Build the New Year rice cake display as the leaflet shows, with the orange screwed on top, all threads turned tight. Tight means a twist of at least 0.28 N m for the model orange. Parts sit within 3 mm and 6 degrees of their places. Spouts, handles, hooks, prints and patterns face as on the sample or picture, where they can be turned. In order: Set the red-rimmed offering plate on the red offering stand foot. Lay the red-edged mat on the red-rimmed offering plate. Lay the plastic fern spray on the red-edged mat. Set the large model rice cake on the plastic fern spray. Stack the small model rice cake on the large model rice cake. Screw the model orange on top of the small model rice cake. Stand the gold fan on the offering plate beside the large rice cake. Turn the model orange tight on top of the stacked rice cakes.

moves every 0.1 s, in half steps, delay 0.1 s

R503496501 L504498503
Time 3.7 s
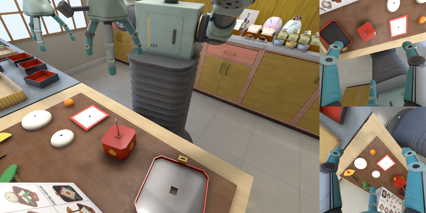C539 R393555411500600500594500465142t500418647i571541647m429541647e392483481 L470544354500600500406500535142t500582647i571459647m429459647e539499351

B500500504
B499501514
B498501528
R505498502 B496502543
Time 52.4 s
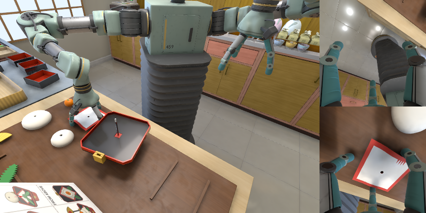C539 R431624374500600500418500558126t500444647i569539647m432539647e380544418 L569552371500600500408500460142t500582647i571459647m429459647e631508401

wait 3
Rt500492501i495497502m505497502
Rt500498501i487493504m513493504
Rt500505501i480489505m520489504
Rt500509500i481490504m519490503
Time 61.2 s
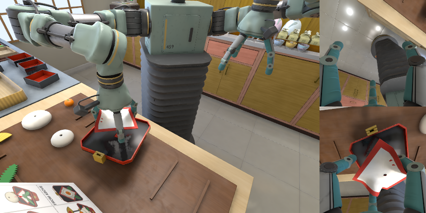C539 R472590332500600500467500594087t500449647i545526647m455525647e413530370 L569552371500600500408500460142t500582647i571459647m429459647e631507401

R501508502
R501508502
R501508502
R502508504
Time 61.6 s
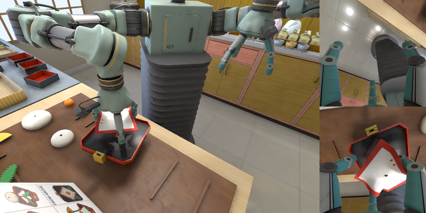C539 R472592332500600500467500594087t500449647i545526647m455525647e413531370 L569552371500600500408500460142t500582647i571459647m429459647e631507401

R502506504
hold
hold
hold
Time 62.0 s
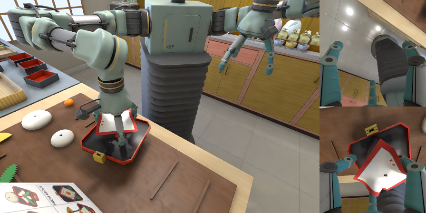C539 R472593332500600500467500594087t500449647i545526647m455525647e413532370 L569552371500600500408500460142t500582647i571459647m429459647e631507401

R499510503495498498500
R500524504489498497500
R500540504486498494500
R501548506483498493500
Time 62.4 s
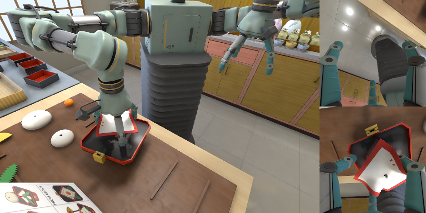C539 R472595332501600498466502594087t500449647i545526647m455525647e412533371 L569552371500600500408500460142t500582647i571459647m429459647e631507401

R500546504484498495500
R500540504484500495500
R502526504
R502512504495500498500
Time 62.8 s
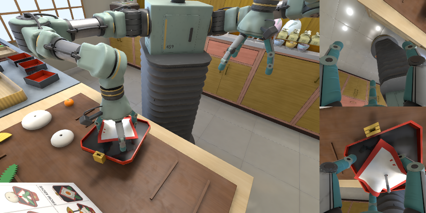C539 R472603332504599489465512593087t500449647i545526647m455525647e408538373 L569552371500600500408500460142t500582647i571459647m429459647e631507401

hold
hold
R500496500t500496500i504502500m497502500
R502496499t500487500i511506500m489507500
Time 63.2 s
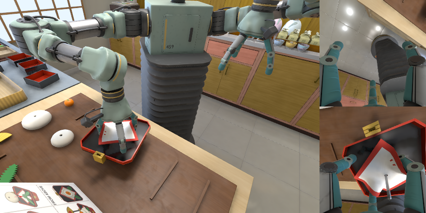C539 R472605332505599487466514593087t500449647i545526647m455525647e408540374 L569552371500600500408500460142t500582647i571459647m429459647e631507401

R501496497t500480500i517510500m483510500
Rt500474500i522513500m478513500
Rt500474495i523513495m477513495
R500496500t500477491i521512491m479512491
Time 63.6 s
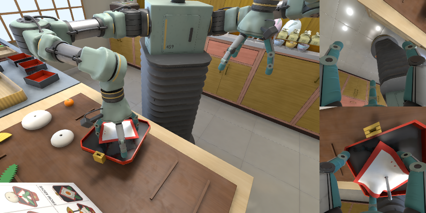C539 R472605332505599487465514593127t500428647i562536647m439535647e408539373 L569552371500600500408500460142t500582647i571459647m429459647e631507401

R499496498
hold
R499496498i503502498
hold
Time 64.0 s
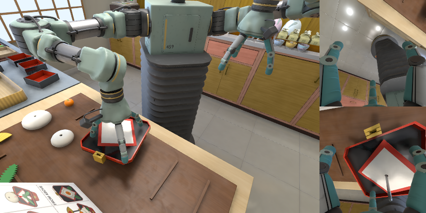C539 R472604331505599487466514593142t500405639i581547639m419547639e408539373 L569552371500600500408500460142t500582647i571459647m429459647e631507401

R502496499
R502496499
hold
R500496500
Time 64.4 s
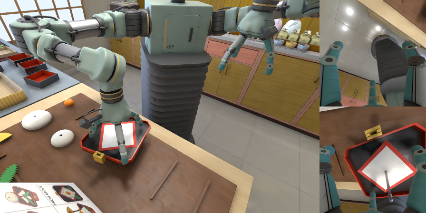C539 R472604331505599487466514593142t500405638i583548639m418547639e408539373 L569552371500600500408500460142t500582647i571459647m429459647e631507401

R500496500
R499496498
hold
R502496499
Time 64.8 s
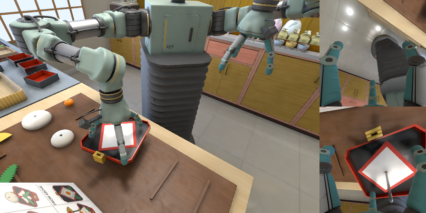C539 R472604330505599487466514593142t500405638i583548639m418547638e408539373 L569552371500600500408500460142t500582647i571459647m429459647e631507401

hold
hold
hold
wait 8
R498492513503506501500t500510506i492495506m507496505
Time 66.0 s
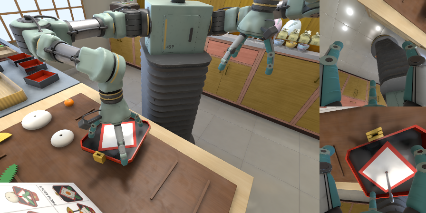C539 R472604330505599487465514593142t500405638i583548639m418547638e408539373 L569552371500600500408500460142t500582647i571459647m429459647e631507401

R492486527508512503500t500513508i489493508m510495507
R486478546515520503500t500512507i489493507m510495507
R482472557519524506500t500508503i495497503m509495504
R484474556518524504500t500505501i495498501m503498502
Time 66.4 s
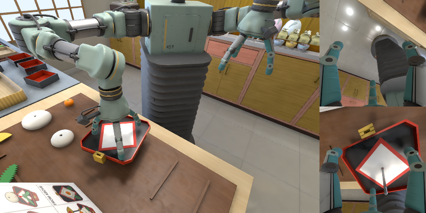C539 R470602334503600491472509596142t500417646i572541646m427543645e408538374 L569552371500600500408500460142t500582647i571459647m429459647e631507401

R487478545516520505500m503498501
R492486529t500497500i497498501m502498501
R497492515505506502500t500499500
Rt500502500i497498501m503498501
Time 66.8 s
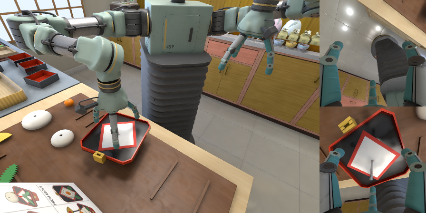C539 R468599341500600499482501598142t500419647i569540647m431540647e406537375 L569552371500600500408500460142t500582647i571459647m429459647e631507401

Rt500508502i491495503m508496503
Rt500502501i497499501m503498501
Rt500499499i502502499m498501499
R501504502t500497499i505503498
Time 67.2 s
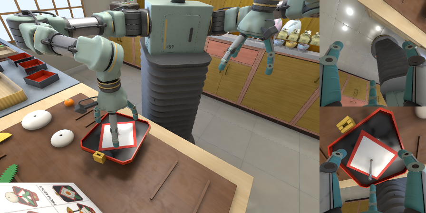C539 R468599341500600500482500598133t500424648i564537648m436537648e406537375 L569552371500600500408500460142t500582647i571459647m429459647e631507401

R501520502
R501534502
R502542504
R502534504
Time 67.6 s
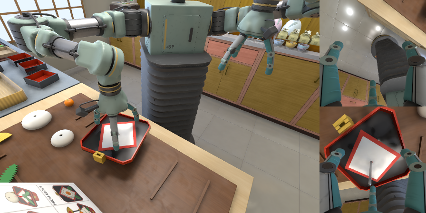C539 R468603341500600500482500598141t500421647i568539647m432539647e406538375 L569552371500600500408500460142t500582647i571459647m429459647e631507401

hold
R501506502
hold
hold
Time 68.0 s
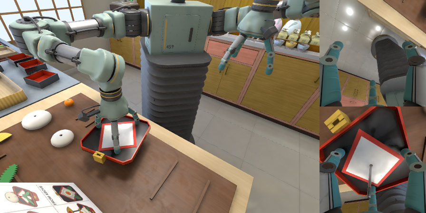C539 R468607341500600500482500598141t500421647i568539647m432539647e406540375 L569552371500600500408500460142t500582647i571459647m429459647e631507401

R499498507t500503500i497498500m503499500
R499498512t500502500i498499500m502499500
Rt500503500i498499500m502499500
Rt500501500
hold
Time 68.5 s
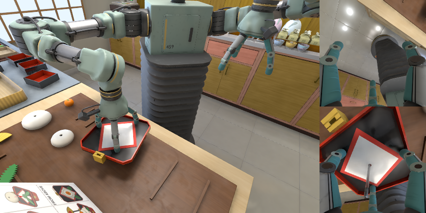C539 R467607342500600500482500598135t500424647i565538647m434538647e406540375 L569552371500600500408500460142t500582647i571459647m429459647e631507401

Ri499499500m501499500
Ri500500499m501500500
Ri501500500m500500499
Ri501500500m499500500
Rm499500500
R502496504500498500500
R501496502500494500500
R499496503500488500500
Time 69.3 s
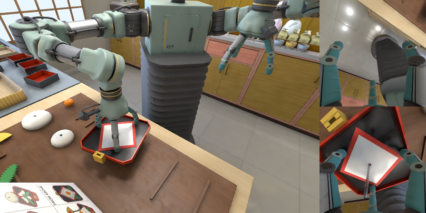C539 R468607342500600500482500598135t500425647i566537647m434538647e406540376 L569552371500600500408500460142t500582647i571459647m429459647e631507401

R499498503500482500500
R499498503500478500500
R499498503500476500500
R498496501498478501500
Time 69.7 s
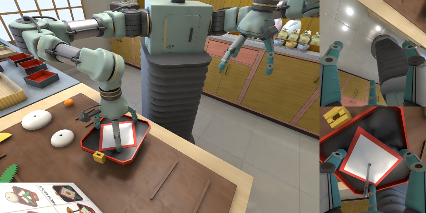C539 R467607342500600500472500596135t500425647i566537647m434537647e405540376 L569552371500600500408500460142t500582647i571459647m429459647e631507401

R498496501498482501500
hold
R501496502500494500500
hold
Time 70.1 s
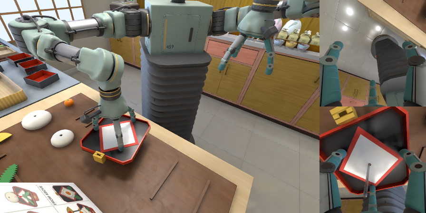C539 R467607342500600499463500593135t500425647i565537647m434537647e405540376 L569552371500600500408500460142t500582647i571459647m429459647e631507401

hold
hold
Rt500497500i503502500m498502500
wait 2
Ri503502499m498501500
R502496504
R501482502m497501499
R502468499i504502499m497502499
